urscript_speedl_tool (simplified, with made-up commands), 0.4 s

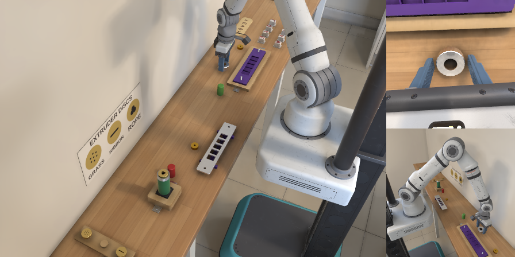R 144 1080 1391, 0 100 0, -38 0 -92, 56. Base. Camera 1102, 1 73 69, 100 -2 0

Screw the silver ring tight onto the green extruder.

speedl(in_tool([0.000, 0.000, 0.007, 0.00, 0.00, 0.00]), a=5)
rq_move(124)
set_base([0.000, 0.000, 0.000])
